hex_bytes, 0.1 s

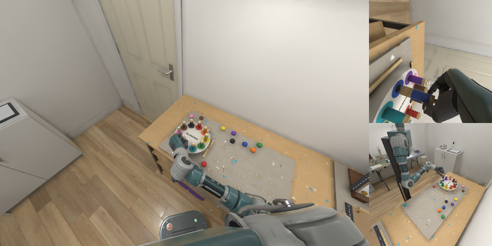R -6 584 352, 49 52 70, -82 0 57, 8, tips 15 31 124, 15 62 125, 7 45 63, -10 43 56, -22 42 51. Base. Camera 716, 0 78 63, 100 0 0

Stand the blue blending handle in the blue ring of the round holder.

80C7FC80B7FA80A809FFF800800800800800800800800800800800800800800800800800800
